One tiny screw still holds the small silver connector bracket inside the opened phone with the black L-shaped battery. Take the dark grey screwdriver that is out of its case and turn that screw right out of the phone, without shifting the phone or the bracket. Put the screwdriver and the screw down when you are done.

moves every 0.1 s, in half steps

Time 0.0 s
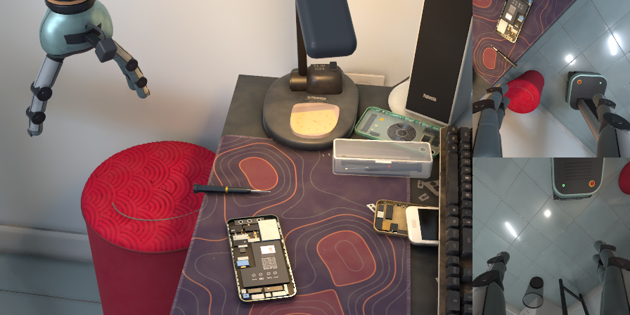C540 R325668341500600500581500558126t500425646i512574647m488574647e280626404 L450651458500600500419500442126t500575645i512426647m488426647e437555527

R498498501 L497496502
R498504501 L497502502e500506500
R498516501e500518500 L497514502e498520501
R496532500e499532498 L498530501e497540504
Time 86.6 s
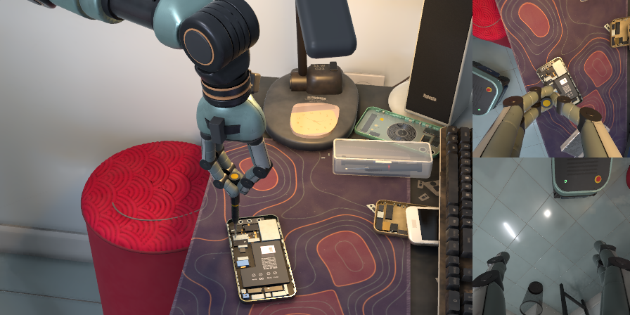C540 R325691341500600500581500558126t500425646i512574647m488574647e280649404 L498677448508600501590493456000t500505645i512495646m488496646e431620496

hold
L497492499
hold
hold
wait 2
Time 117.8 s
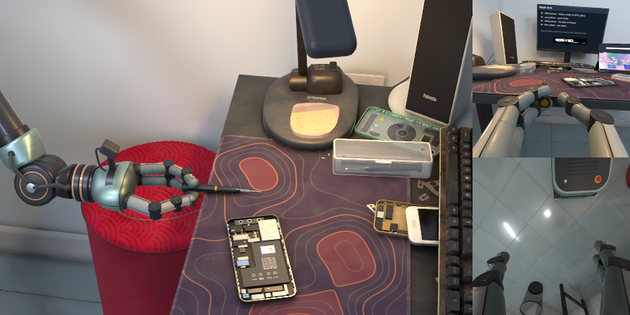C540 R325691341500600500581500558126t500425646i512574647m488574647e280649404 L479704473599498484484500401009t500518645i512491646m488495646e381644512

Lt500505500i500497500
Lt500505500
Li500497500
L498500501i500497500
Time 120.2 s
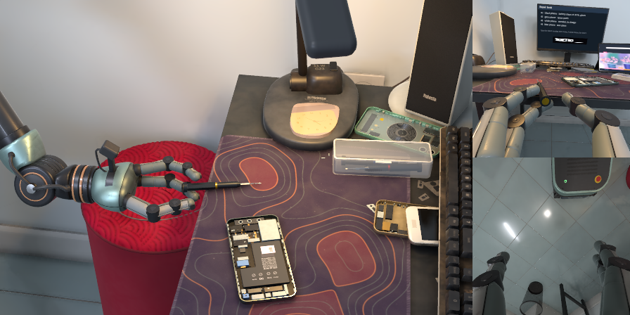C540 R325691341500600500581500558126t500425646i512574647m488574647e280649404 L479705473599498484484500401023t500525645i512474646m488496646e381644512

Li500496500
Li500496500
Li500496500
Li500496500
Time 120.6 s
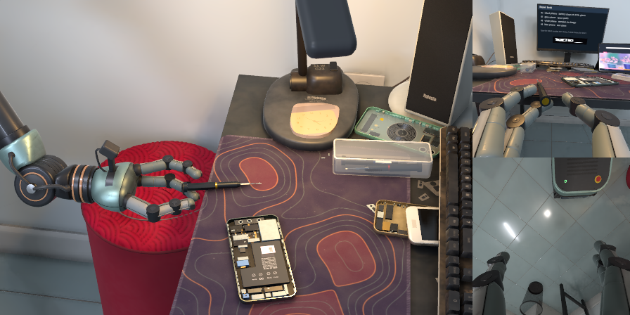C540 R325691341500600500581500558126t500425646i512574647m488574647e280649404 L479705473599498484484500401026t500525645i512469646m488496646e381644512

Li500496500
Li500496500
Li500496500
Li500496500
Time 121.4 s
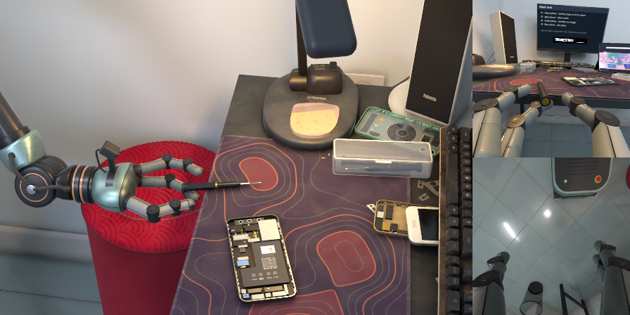C540 R325691341500600500581500558126t500425646i512574647m488574647e280649404 L479705473599497484484500401030t500525645i512461646m488496646e381644511

L496504500i500499500
L488502502i500499501
L480500505
L469498506
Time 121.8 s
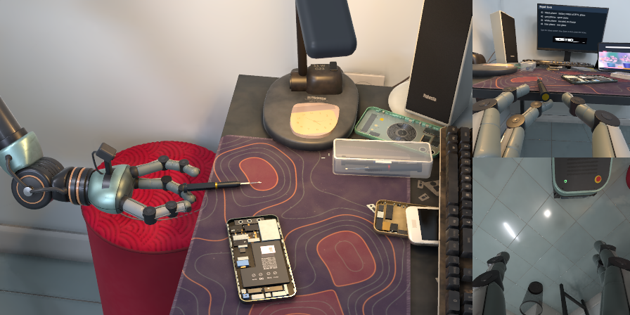C540 R325691341500600500581500558126t500425646i512574647m488574647e280649404 L477706474599498484484500401031t500525645i512459646m488496646e380644511

L458496507
L462496505
hold
L494498501
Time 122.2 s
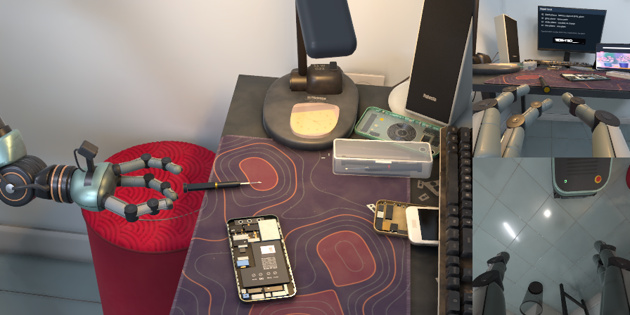C540 R325691341500600500581500558126t500425646i512574647m488574647e280649404 L470706475599498484484500401031t500525645i512459647m488496646e376644514

hold
hold
L475494505t500506500i500511500m500474500
L451488507
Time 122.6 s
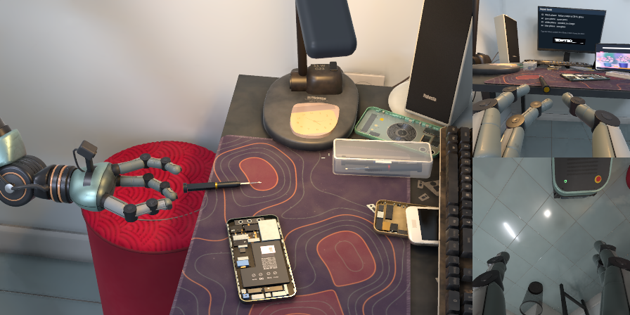C540 R326691341500600500581500558126t500425646i512574647m488574647e280649404 L469706475599498484484500401033t500526646i512460647m488493647e375643515

L435478511m500477500
L435472511
L449474511t500501500
L464478506
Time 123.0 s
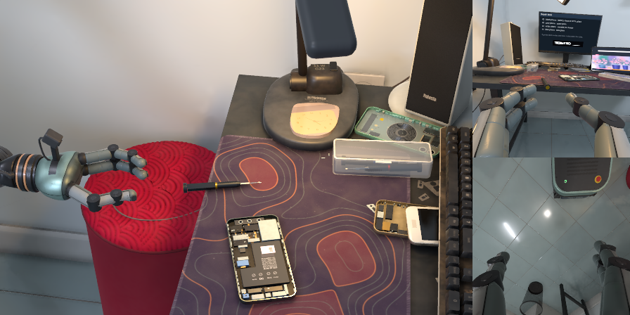C540 R325691341500600500581500558126t500425646i512574647m488574647e280649404 L456701477599498484484500401045t500531646i512469647m488470647e365640522

L483488503
L494496501
hold
hold
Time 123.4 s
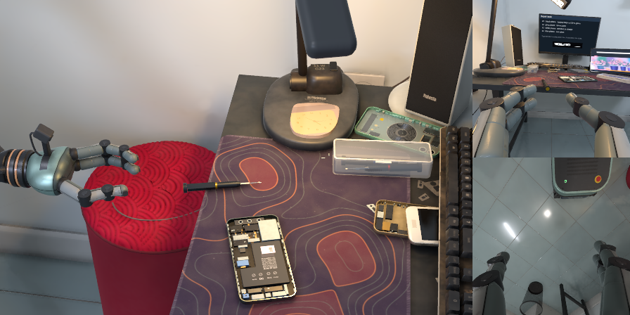C540 R325691341500600500581500558126t500425646i512574647m488574647e280649404 L454700477599498484484500401045t500531646i512469647m488470647e363639523

hold
hold
hold
hold
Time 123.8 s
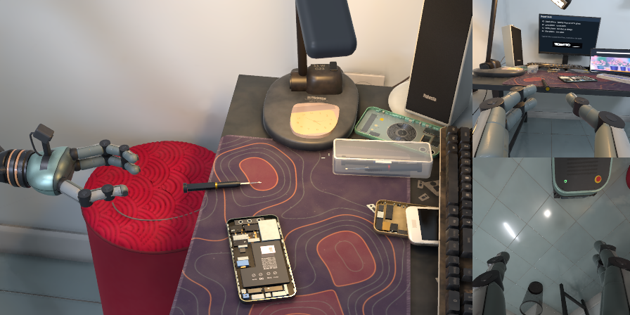C540 R325691341500600500581500558126t500425646i512574647m488574647e280649404 L454700477599498484484500401045t500531646i512469647m488470647e363639523

hold
hold
hold
hold
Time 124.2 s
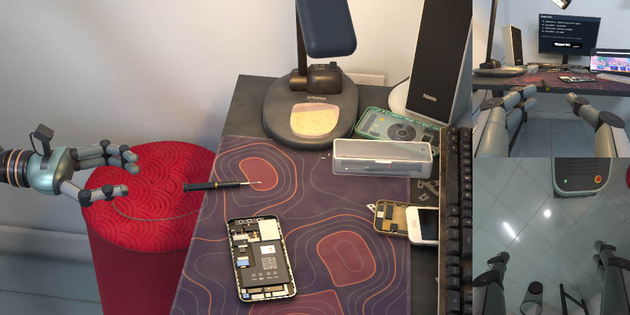C540 R325691341500600500581500558126t500425646i512574647m488574647e280649404 L454700477599498484484500401045t500531646i512469647m488470647e363639523

done
